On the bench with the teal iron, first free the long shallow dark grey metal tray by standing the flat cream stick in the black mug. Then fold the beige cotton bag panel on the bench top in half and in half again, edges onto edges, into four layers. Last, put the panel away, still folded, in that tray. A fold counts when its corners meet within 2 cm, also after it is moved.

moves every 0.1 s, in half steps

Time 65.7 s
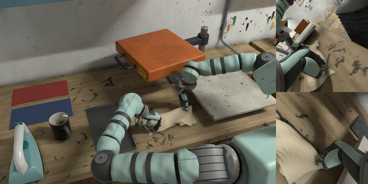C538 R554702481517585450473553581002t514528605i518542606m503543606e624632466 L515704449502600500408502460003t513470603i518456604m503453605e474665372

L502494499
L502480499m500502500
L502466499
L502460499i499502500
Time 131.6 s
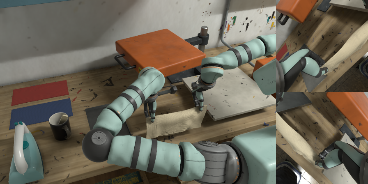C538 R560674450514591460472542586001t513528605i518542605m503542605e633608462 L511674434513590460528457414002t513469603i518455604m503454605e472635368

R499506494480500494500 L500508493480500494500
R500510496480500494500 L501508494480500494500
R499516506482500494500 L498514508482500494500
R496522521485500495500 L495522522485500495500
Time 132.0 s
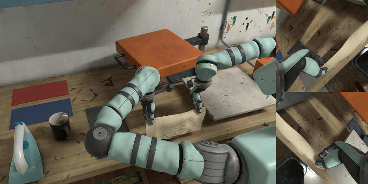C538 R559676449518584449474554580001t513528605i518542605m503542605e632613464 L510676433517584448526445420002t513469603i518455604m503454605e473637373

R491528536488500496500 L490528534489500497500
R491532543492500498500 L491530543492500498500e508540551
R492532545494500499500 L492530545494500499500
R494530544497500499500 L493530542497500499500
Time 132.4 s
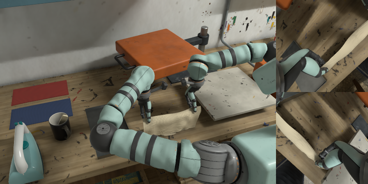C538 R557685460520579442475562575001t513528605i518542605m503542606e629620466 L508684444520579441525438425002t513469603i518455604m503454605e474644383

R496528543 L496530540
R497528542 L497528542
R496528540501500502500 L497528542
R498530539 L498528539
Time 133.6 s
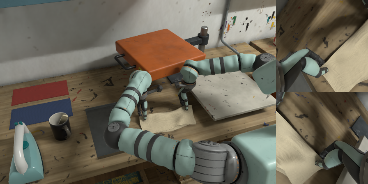C538 R554702482518584448473555579001t513528605i518542605m503542606e623634466 L505702465517583448526445421002t513469603i518455604m503454605e481659399

hold
hold
hold
R503498498 L502498499
R503496498t500501500i500501500m500501500 L502496499t500499500i500501500m500499500
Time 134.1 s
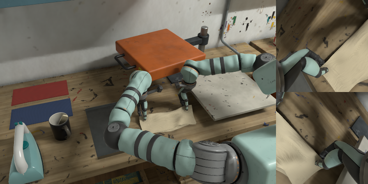C538 R554702481518584448473555579001t513528605i518542605m503542606e623634466 L505702465517584448526445421002t513469603i518455604m503454605e481659398

R503492498t500496499i500508501m500508500 L503490498t500505501i500494501m500493501
R503490498t500491500i500517502m500513500 L503490498t499512501i500486501m500487501
Rt500489500i500520501m500516500 Lt500513501i500484501m500486501
Ri500512499m500513500 Lt500510500m500491500
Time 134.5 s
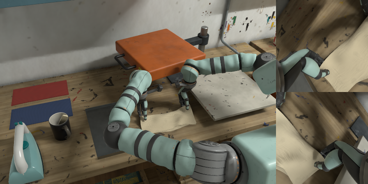C538 R554701481518584448473555579017t513523605i518553607m503551605e624633466 L505701465517584448527445421018t513476604i518447605m503445605e481659398

Ri500505498 Lt500505500i500495500
hold
hold
hold
hold
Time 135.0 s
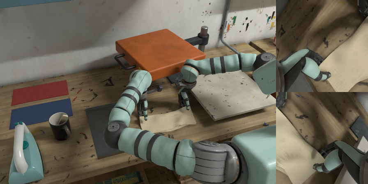C538 R554701481518584448473555579032t513517605i518561605m503562605e624633466 L505701465517584448526445421032t513483605i518439606m503439605e481659399

R499496503506500501500 L500494504506500501500
R498494508509500504500 L499494510511500503500
R499494510512500504500 L497494511512500504500e504516500
R500494512512500504500 L497494511512500504500
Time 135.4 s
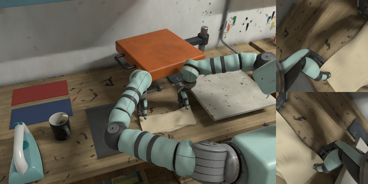C538 R553700483516587453472549583032t513517605i518561605m503562605e624632466 L504700468515587453527451417032t513483605i518439606m503439605e481660398

R500494512512500504500 L499494510512500504500
R499492510513500506500 L498490508512500504500
R499478506518500506500 L499476506518500506500
R501464502520500506500 L501464502521500508500
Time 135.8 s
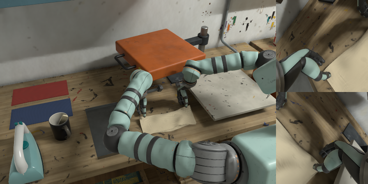C538 R552698486513592463471539587032t513517605i518561605m503562605e625629466 L503698470512592463529461413032t513483605i518439606m503439605e481661396

R505458497521500508500 L503458498523502507500
R507456493524500509500 L505458497523504507500
R516456481521498508500 L509464492522512505500
R527456467518496506500 L513470487518524503500
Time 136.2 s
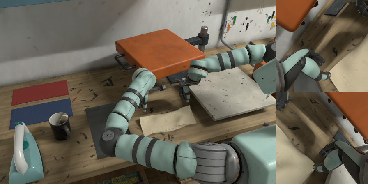C538 R553691486508597478469523592032t513517605i518561605m503562605e630620466 L503691470507597478528477407032t513483605i518439606m503439605e478660390

R533458459516494507500e538462500 L516474483517530501500
R537460454515494505500e537466499 L516476481517532501500
R538462455514494503500e534462494 L519480481514532501500
R537462456512494504500e530464491 L517480482514532501500
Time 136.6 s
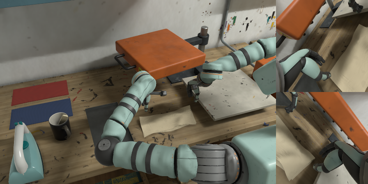C538 R560681476503600492463508593032t513517605i518561605m503562605e639610465 L507686467501600491503491400032t513483605i518439606m503439605e475661383

R536464459512494504500 L518482484513534502500
R536470464509494504500 L519490486510536501500
R534476472506496501500 L523494491506536499500e505524497
R534482479502496499500 L526500493502536499500
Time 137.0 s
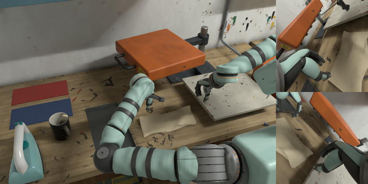C538 R568675468500600500459500591032t513517605i518561605m503562605e646603463 L511684464500600500475500403032t513483605i518439606m503439605e475665380

R533486485500496500500 L526506496500536500500
R531488486500496500500 L527506498500536500500
R533488485499496498500 L528506497500536500500
R533486485499496498500 L527506495500536500500
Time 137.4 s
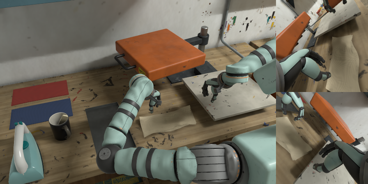C538 R574673465500600501456500590032t513517605i518561605m503562605e652601462 L516686464500600500449500414032t513483605i518439606m503439605e477668382

R533486485500496500500 L527506495500536500500
R531488486500496500500 L527506495500536500500
R532488487 L529506494500536500500
R530488488499496498500 L527508495500536500500e516518526
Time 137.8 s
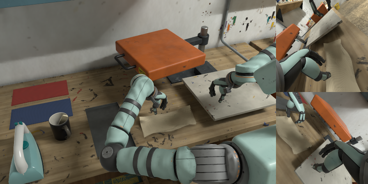C538 R581670462500600501454499589032t513517605i518561605m503562605e659599461 L522688463500600500427500431032t513483605i518439606m503439605e479670386

R522492489 L527510495499536498500e517522527
R513494494 L527514495499536498500
R508494498 L526516496502536499500
R503496498 L526516496502534499500
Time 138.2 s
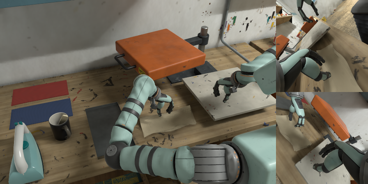C538 R584669461501600500453500588032t513517605i518561605m503562605e663598461 L527691462501600500412501452032t513483605i518439606m503439605e482675390

L521512496501526497500
L515508498502518499500
L510504496500510500500
hold
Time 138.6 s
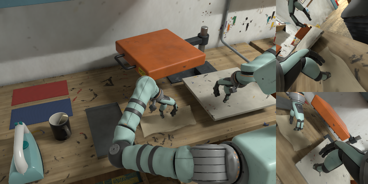C538 R584669461501600500453500588032t513517605i518561605m503562605e662598461 L531694462502600501405502468032t513483605i518439606m503439605e484676393

hold
hold
L502502499500502500500t500505500i500495500m500495500
L504506500t500510500i500489500m500489500
L504508500501504502500t500514500i500486500m500486500
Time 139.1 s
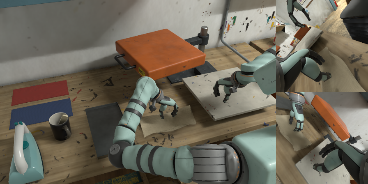C538 R584669461501600500453500588032t513517605i518561605m503562605e662598461 L531695462502600500405502470037t513485605i518436606m503436605e484677393

L503508498
L503508498500504500500
L506508499500504500500
L506508499
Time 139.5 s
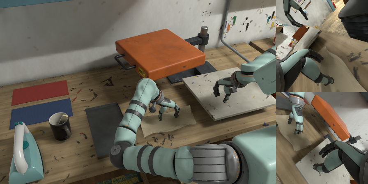C538 R584669461501600500453500588032t513517605i518561605m503562605e662598461 L531698462502600500404502473061t513497605i518424606m503424605e485678393

L503508498500502500500
L503510498500504500500
L503512498
L502512499
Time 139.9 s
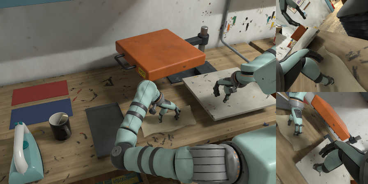C538 R584669461501600500453500588032t513517605i518561605m503562605e662598461 L532701462502600500403502475061t513498605i518424606m503424605e486680393

L502514499
L503514498
L502510499
L502504499
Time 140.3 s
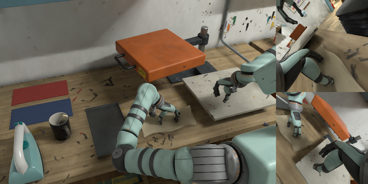C538 R584669461501600500453500588032t513517605i518561605m503562605e662598461 L532704462502600500403502475062t513498605i518424606m503424605e486682393

hold
Lm500499500
hold
Lt500497500i500501500m500503500
Lt500491500i500507500m500508500
Lt500488500i500510500m500512500
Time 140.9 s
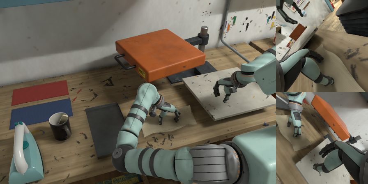C538 R584669461501600500453500588032t513517605i518561605m503562605e662598461 L532704462501600500403502475061t513498604i518424606m503425605e487682393

L501504497t500487500i500510500m500512500
Lt500488500i500511500m500512500
Lt501489500i500512500m500512500
L500504500t501489500i500513500m500512500
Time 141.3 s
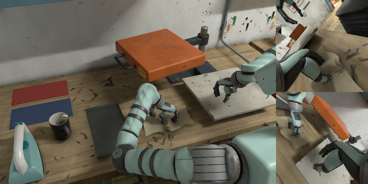C538 R584669461501600500453500588032t513517605i518561605m503562605e662598461 L532704461501600501403502475036t512488605i518438606m503440606e486682393

Lt501489500i500514500m500511500
Lt500489500i500508500m500506500
Lt500488500i500506499m500504500
Lt500497499i500506498m500503499
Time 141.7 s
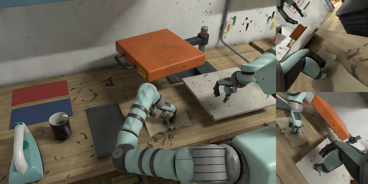C538 R584669461501600500453500588032t513517605i518561605m503562605e662599461 L532704462502600500403502475017t512479605i518448606m503450606e487682393

Lt501491497i500511497m500506498
Lt501486496i499513497m501508498
Lt501485496i499510497
hold
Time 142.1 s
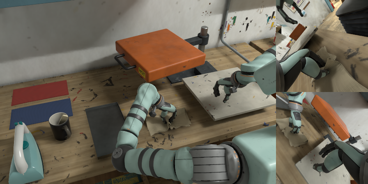C538 R584669461501600500453500588032t513517605i518561605m503562605e662599461 L532704462502600500403502475006t512474604i517456605m504454605e487682393

Li500508497m500505498
hold
Li499508497
hold
Lt501491498i499506498
L499504498t501493498m500503499
Lt501494499i500505499
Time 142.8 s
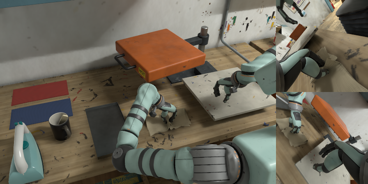C538 R584669461501600500453500588032t513517605i518561605m503562605e662598461 L532704462502600501403502475004t512474604i517458605m504456605e487682393

Lt501495499i500503499m500502500
Lt501496500
Lt500496500i500502500
Lt500497500i500501500
Li500502500
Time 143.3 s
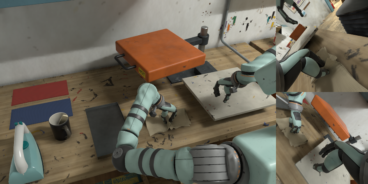C538 R584669461501600500453500588032t513517605i518561605m503562605e662598461 L532704462502600501403502475005t513475605i518458606m504456605e487682393

Lm500503500
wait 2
L498496497
L498484497
L499474498
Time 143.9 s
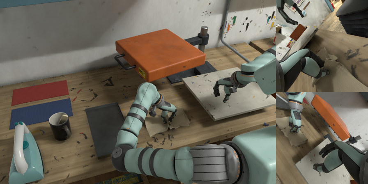C538 R584669461501600500453500588032t513517605i518561605m503562605e662599461 L532703462502600500403502475005t513475605i518458605m503458606e486681393

L502470499i500502499
L503470498
L503474498
L502484499t500496499m500502499
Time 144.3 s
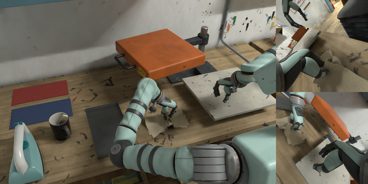C538 R584669461501600500453500588032t513517605i518561605m503562605e662598461 L532698462502600500403502475004t512475605i518460605m503458606e485677394

Li500501500
hold
hold
hold
hold
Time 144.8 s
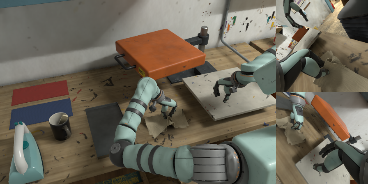C538 R584669461501600500453500588032t513517605i518561605m503562605e662598461 L532697462502600500403502475003t512475605i518459605m503458605e485677394

L501472497498498508500e500484512
L498448497497496514500
L496438498495496519500
L491436496495498522500
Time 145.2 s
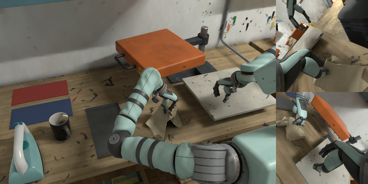C538 R584669461501600500453500588032t513517605i518561605m503562605e662598461 L530686461490599497404490473003t512475605i518459605m503458605e483669397

L485440495493498523500
L480448491492498526500m500501500
L477454489492498529500
L472460489490500530500
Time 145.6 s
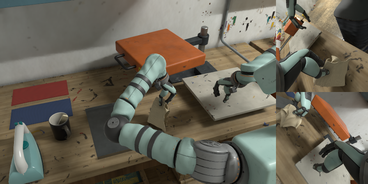C538 R584669461501600500453500588032t513517605i518561605m503562605e662598461 L525675459470595491409469473003t512475605i518460605m503459606e482653401

L468468487490500530500
L465476484492500529500
L459488483492500529500
L452496483492500529500
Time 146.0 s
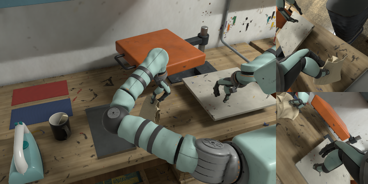C538 R584669461501600500453500588032t513517605i518561605m503562605e662598461 L515672456450585485418447476003t512475605i518460605m503459606e481643400

L450500479492500529500
L451502481492500529500
L459502483492500526500
L471500487494500520500e499498498
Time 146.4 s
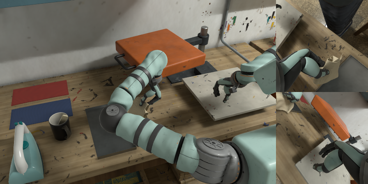C538 R584669461501600500453500588032t513517605i518561605m503562605e662598461 L504672452434572480431431479003t512475605i518460605m503459606e480638397

L486498492
hold
hold
hold
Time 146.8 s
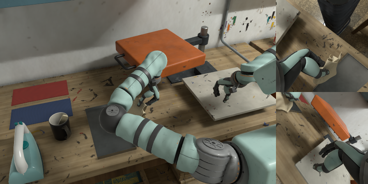C538 R584669461501600500453500588032t513517605i518561605m503562605e662598461 L502672452432571480432429480003t512475605i518460605m503459606e480639397

hold
hold
hold
hold
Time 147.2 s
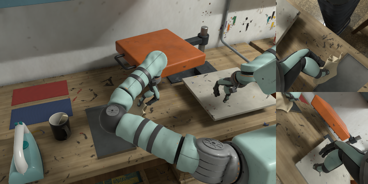C538 R584669461501600500453500588032t513517605i518561605m503562605e662598461 L502672452432571480432429480003t512475605i518460605m503459606e480639397

hold
hold
hold
hold
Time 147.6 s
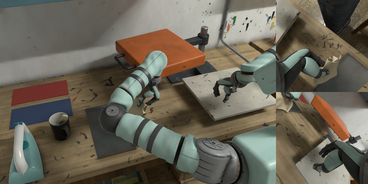C538 R584669461501600500453500588032t513517605i518561605m503562605e662598461 L502672452432571480432429480003t512475605i518460605m503459606e480639397

hold
hold
hold
hold
hold
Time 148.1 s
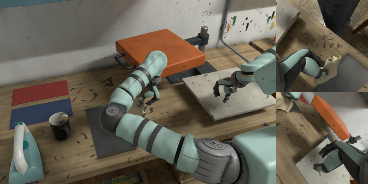C538 R584669461501600500453500588032t513517605i518561605m503562605e662598461 L502672452432571480432429480003t512475605i518460605m503459606e480639397

L515512502
L533530508
L547536511
L553534514
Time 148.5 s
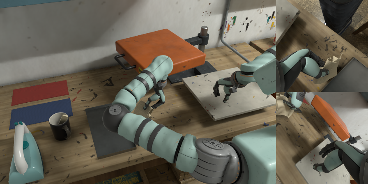C538 R584669461501600500453500588032t513517605i518561605m503562605e662598461 L510679454432570480432429480003t512475605i518460605m503459606e482642401

L556532515
L559532516
L559532516
L558530514e531532540
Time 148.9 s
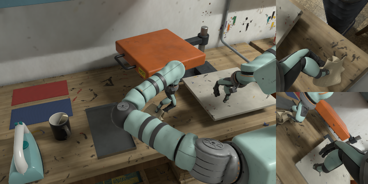C538 R584669461501600500453500588032t513517605i518561605m503562605e662598461 L523687458432570480433429480003t512475605i518459605m503459606e487647410

L555528513502500496500e529538532
L551528514504500491500
L545526512505500485500
L540524508506500482500
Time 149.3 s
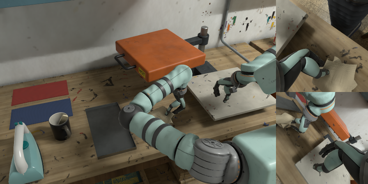C538 R584669461501600500453500588032t513517605i518561605m503562605e662598461 L533694461438576481427435478003t512475605i518459605m503459606e493654415

L535522507507500481500
L533522508507502481500
L533518508505502485500
L533514508503500489500
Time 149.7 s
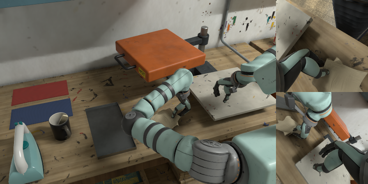C538 R584669461501600500453500588032t513517605i518561605m503562605e662598461 L540699463447583485420445476003t512475605i518459605m503459606e495662415

L533510508
L528508507
L515502502
hold
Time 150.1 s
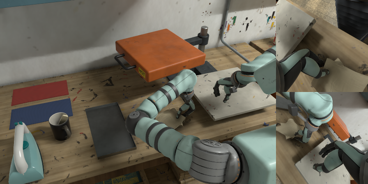C538 R584669461501600500453500588032t513517605i518561605m503562605e662598461 L546701465449584485419447476003t512475605i518459605m503459606e498664418

hold
L501498497
hold
L502494499t501500500i500496501m500495500
L502490499t500506500i500482502m500487500
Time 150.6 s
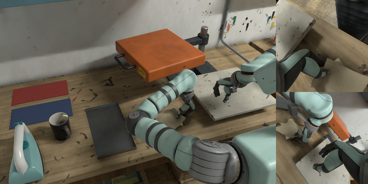C538 R584669461501600500453500588032t513517605i518561605m503562605e662598461 L546701465449585485419447476004t512475605i518458605m503458606e498664418

L501490497t500511500i500479501m500477501
L501494497i499481500m500483500
Li500486498m500489499
Li500494498
